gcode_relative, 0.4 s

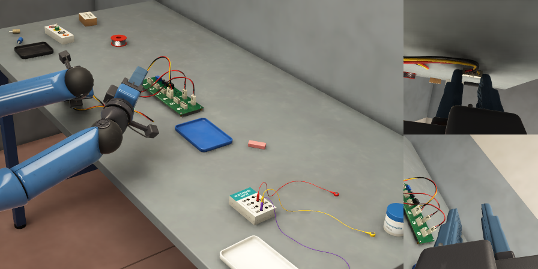R 599 36 184, 67 72 18, 16 -38 91, 28. L 514 317 21, 15 80 -58, -98 18 0, 22. Camera 42 -1247 859, 43 74 -51, 88 -48 4

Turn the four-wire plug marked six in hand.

T1 G91 G1 X1.3 Y-2.7 Z-0.3 A0.0 B0.0 C-0.2 S28.0
T2 G91 G1 X0.4 Y-0.4 Z11.1 A-0.2 B-0.1 C0.0 S0.0
